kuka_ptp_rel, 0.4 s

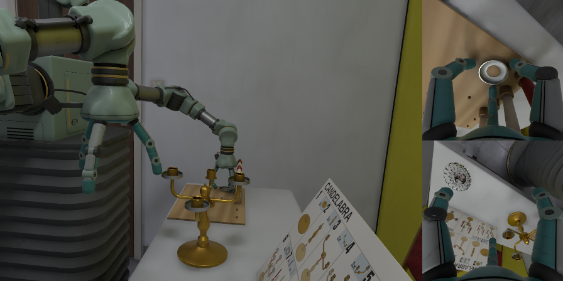R joints 101 72 -79 132 -119 130 106, 329 -328 309, 0 0 -100, 0 100 0, 142, tips 0 -82 147, 71 41 147, -71 41 147. L joints 85 58 -117 72 -101 69 55, 498 492 28, 0 -1 -100, 47 88 -1, 69, tips 0 42 146, 37 -21 147, -37 -21 146. Torso joints 364. Base. Camera 551 -845 464, -9 98 -17, 99 10 4

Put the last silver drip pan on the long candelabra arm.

L: PTP_REL {A1 -0.12, A2 -0.19, A3 0.04, A4 -0.12, A5 0.03, A6 -0.07, A7 0.10}
L: GRIP(69.5)
